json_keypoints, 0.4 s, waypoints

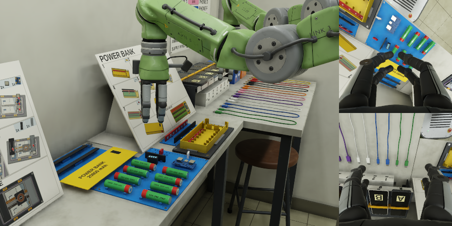R 327 -516 144, 0 0 -100, 1 100 0, 126, tips 18 -74 147, 18 74 147, -18 74 147, -18 -75 146. L 416 64 144, 0 1 -100, -43 90 1, 8, tips 18 12 146, 18 -12 147, -18 -12 146, -18 12 146. Base. Camera 127 829 420, 29 -90 -31, -95 -32 3
{"right": {"points": [327.4, -516.1, 263.5, 326.9, -589.5, 143.8, 327.7, -443.4, 143.3], "thumb": [18.4, -74.1, 146.6], "index": [18.4, 73.8, 146.7], "middle": [-18.4, 73.8, 146.7], "ring": [-18.4, -74.7, 146.2]}, "left": {"points": [415.6, 62.6, 263.9, 409.5, 76.8, 144.0, 421.9, 51.1, 143.8], "thumb": [18.4, 12.5, 146.3], "index": [18.4, -12.0, 146.7], "middle": [-18.4, -12.1, 146.3], "ring": [-18.4, 12.1, 146.3]}, "base": [0.0, 0.0, 0.000]}

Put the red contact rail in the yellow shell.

{"right": {"points": [327.8, -516.1, 263.9, 327.7, -589.3, 144.0, 327.7, -443.2, 143.8], "thumb": [18.4, -73.8, 146.7], "index": [18.4, 73.6, 146.7], "middle": [-18.4, 73.6, 146.7], "ring": [-18.4, -74.3, 146.3]}, "left": {"points": [412.9, -44.1, 235.3, 422.0, -31.3, 115.4, 409.2, -56.8, 115.1], "thumb": [18.4, 12.4, 146.3], "index": [18.4, -11.7, 146.9], "middle": [-18.4, -12.3, 146.4], "ring": [-18.4, 12.3, 146.4]}, "base": [-0.5, 0.4, 0.000]}
